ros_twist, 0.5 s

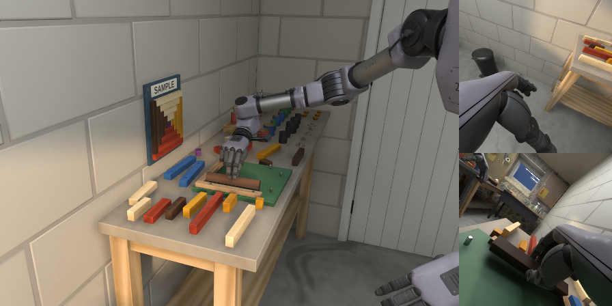R 396 -531 893, 27 38 -88, 50 73 47, 17, tips 15 30 124, 22 62 125, 5 62 125, -12 42 56, -28 39 51. L 236 68 930, -19 -63 -75, -96 -5 28, 96, tips 15 12 123, 26 -105 124, 5 -106 125, -16 -106 122, -40 -102 103. Base. Camera 708 512 1387, -25 -90 -36, -96 26 2

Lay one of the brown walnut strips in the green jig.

right_twist: {linear: {x: 0.006, y: -0.004, z: -0.006}, angular: {x: 0.00, y: 0.00, z: 0.02}}
right_gripper: {position: 0.019}
right_thumb: {thumb_x: -0.002, thumb_y: -0.028, thumb_z: 0.008}
right_index: {index_x: 0.002, index_y: 0.015, index_z: 0.004}
right_middle: {middle_x: 0.000, middle_y: 0.016, middle_z: 0.006}
right_ring: {ring_x: 0.000, ring_y: 0.000, ring_z: -0.002}
right_little: {little_x: -0.001, little_y: 0.000, little_z: -0.002}
left_twist: {linear: {x: 0.000, y: 0.000, z: 0.000}, angular: {x: 0.00, y: 0.00, z: 0.00}}
left_gripper: {position: 0.096}
left_thumb: {thumb_x: 0.000, thumb_y: 0.000, thumb_z: 0.000}
left_index: {index_x: 0.000, index_y: 0.000, index_z: 0.000}
left_middle: {middle_x: 0.000, middle_y: 0.000, middle_z: 0.000}
left_ring: {ring_x: 0.000, ring_y: 0.000, ring_z: 0.000}
left_little: {little_x: 0.000, little_y: 0.000, little_z: 0.000}
cmd_vel: {linear: {x: 0.000, y: 0.000}, angular: {z: 0.000}}
